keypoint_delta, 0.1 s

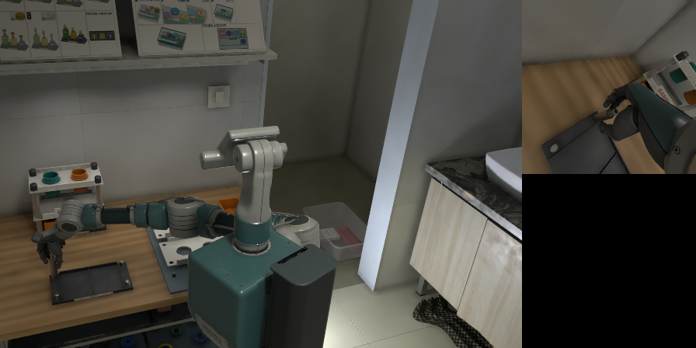R -547 1019 1269, 2 100 -1, -81 2 58, 31, tips 15 24 125, 24 70 125, 6 70 126, -10 41 60, -22 40 55. Base. Camera 1092, 4 47 88, 100 -7 0

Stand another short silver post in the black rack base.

R500500500503499498496500503t500499500i500500500m500500500r500499504l500500503 B500500500
